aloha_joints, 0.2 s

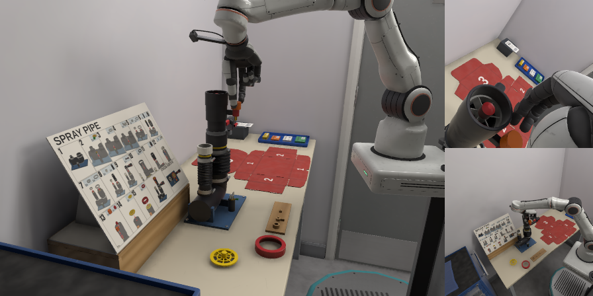R joints -23 26 75 -78 124 75, 615 86 379, -4 -5 -100, -10 -99 6, 45, tips 21 33 177, 34 99 178, 9 100 178, -14 57 91, -30 56 84. Torso joints 568. Base. Camera 526 1194 586, 11 -94 -32, -99 -12 1
[-0.399, 0.459, 1.316, -1.354, 2.163, 1.318, 0.33, 0.021, 0.033, 0.177, 0.034, 0.099, 0.178, 0.009, 0.100, 0.178, -0.014, 0.057, 0.091, -0.030, 0.056, 0.084, 0.568, 0.000, 0.000, 0.000]

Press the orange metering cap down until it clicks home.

[-0.399, 0.457, 1.304, -1.366, 2.185, 1.296, 0.33, 0.021, 0.033, 0.177, 0.034, 0.100, 0.178, 0.009, 0.100, 0.178, -0.014, 0.058, 0.093, -0.030, 0.056, 0.084, 0.568, 0.000, 0.000, 0.000]
